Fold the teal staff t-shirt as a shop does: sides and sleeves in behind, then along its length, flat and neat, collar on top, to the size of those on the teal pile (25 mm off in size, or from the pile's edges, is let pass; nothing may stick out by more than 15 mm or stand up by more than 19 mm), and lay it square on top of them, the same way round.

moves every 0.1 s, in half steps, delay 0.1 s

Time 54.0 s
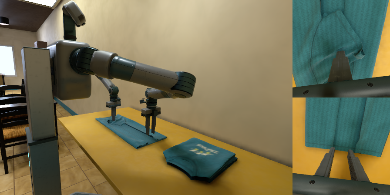C511 R513607497500600500577500564036e540517420 L434619588499600500435500424000e379506635

L483504490
L476502485
L469500482e478518501
L467500480e470524502
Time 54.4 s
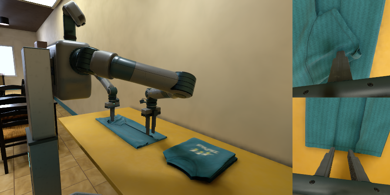C511 R513607497500600500577500564036e540517420 L430619586500600500435500424000e377508635

L467500478e470524502
L467500478
L469498480
L467498478
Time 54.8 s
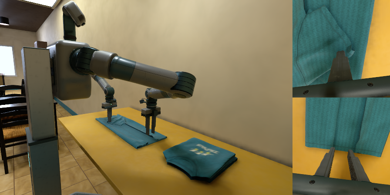C511 R512607497500600500577500564036e540517420 L425620583500600500435500424000e373511635

L465498478
L465498478
L467498482
L472498486
